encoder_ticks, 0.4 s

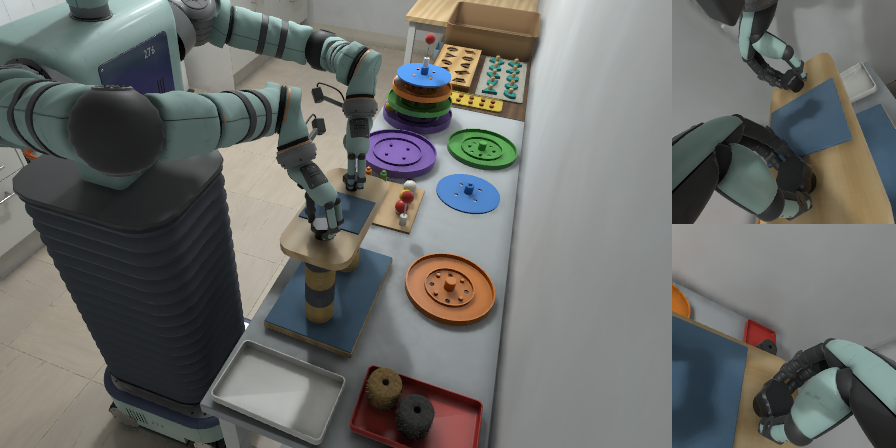R joints 103 45 -94 110 101 -108 156, 481 -103 260, 0 -1 -100, 84 -54 0, 32, tips 9 17 104, 19 62 106, 3 61 105. L joints 65 42 -46 100 101 -83 21, 490 46 261, 0 -1 -100, -42 91 0, 33, tips 11 -16 104, 19 -61 105, 3 -61 105. Torso joints 315. Base. Camera 672 -655 787, -21 71 -67, 95 32 4
3217,2558,974,3303,3200,824,3823,32,9,17,104,19,62,106,3,61,105,2783,2530,1522,3185,3193,1109,2285,33,11,-16,104,19,-61,105,3,-61,105,315,0,0,2048

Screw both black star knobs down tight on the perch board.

3105,2665,1079,3384,3002,1003,3428,45,12,11,104,18,68,106,3,68,105,2780,2535,1521,3213,3141,1104,2387,46,12,-10,104,18,-69,105,4,-67,105,315,0,0,2048
